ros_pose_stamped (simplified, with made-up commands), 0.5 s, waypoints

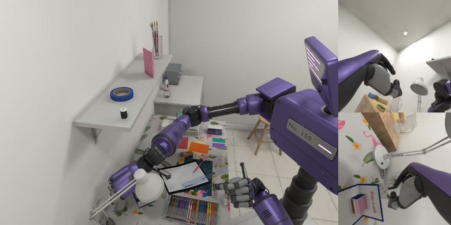R 1050 -300 123, 35 -50 -79, 81 59 -1, 8, tips 28 57 195, 30 107 198, 11 76 117, -18 74 105, -37 69 95. L 604 -36 284, 98 -16 12, -1 -66 -75, 13, tips 30 -54 195, 30 -111 198, 11 -76 130, -18 -70 115, -37 -68 104. Camera 1043 527 1149, -28 -79 -54, -94 34 -1
right_pose: {position: {x: 1.0497, y: -0.3000, z: 0.1226}, orientation: {x: 0.428, y: 0.845, z: -0.150, w: 0.285}}
right_gripper: {position: 0.0082}
right_thumb: {thumb_x: 0.0283, thumb_y: 0.0571, thumb_z: 0.1951}
right_index: {index_x: 0.0301, index_y: 0.1066, index_z: 0.1979}
right_middle: {middle_x: 0.0114, middle_y: 0.0764, middle_z: 0.1171}
right_ring: {ring_x: -0.0175, ring_y: 0.0741, ring_z: 0.1047}
right_little: {little_x: -0.0374, little_y: 0.0692, little_z: 0.0952}
left_pose: {position: {x: 0.6040, y: -0.0364, z: 0.2835}, orientation: {x: -0.578, y: 0.323, z: -0.704, w: 0.257}}
left_gripper: {position: 0.0132}
left_thumb: {thumb_x: 0.0296, thumb_y: -0.0540, thumb_z: 0.1954}
left_index: {index_x: 0.0297, index_y: -0.1109, index_z: 0.1979}
left_middle: {middle_x: 0.0110, middle_y: -0.0758, middle_z: 0.1296}
left_ring: {ring_x: -0.0177, ring_y: -0.0701, ring_z: 0.1152}
left_little: {little_x: -0.0371, little_y: -0.0683, little_z: 0.1043}

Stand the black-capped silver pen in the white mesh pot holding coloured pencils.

right_pose: {position: {x: 1.0155, y: -0.3226, z: 0.1834}, orientation: {x: 0.431, y: 0.844, z: -0.148, w: 0.283}}
right_gripper: {position: 0.0074}
right_thumb: {thumb_x: 0.0291, thumb_y: 0.0570, thumb_z: 0.1951}
right_index: {index_x: 0.0299, index_y: 0.1075, index_z: 0.1979}
right_middle: {middle_x: 0.0115, middle_y: 0.0740, middle_z: 0.1276}
right_ring: {ring_x: -0.0175, ring_y: 0.0723, ring_z: 0.1138}
right_little: {little_x: -0.0369, little_y: 0.0684, little_z: 0.1044}
left_pose: {position: {x: 0.6040, y: -0.0362, z: 0.2836}, orientation: {x: -0.578, y: 0.323, z: -0.704, w: 0.257}}
left_gripper: {position: 0.0129}
left_thumb: {thumb_x: 0.0297, thumb_y: -0.0540, thumb_z: 0.1953}
left_index: {index_x: 0.0296, index_y: -0.1101, index_z: 0.1976}
left_middle: {middle_x: 0.0109, middle_y: -0.0761, middle_z: 0.1301}
left_ring: {ring_x: -0.0170, ring_y: -0.0706, ring_z: 0.1150}
left_little: {little_x: -0.0366, little_y: -0.0684, little_z: 0.1043}
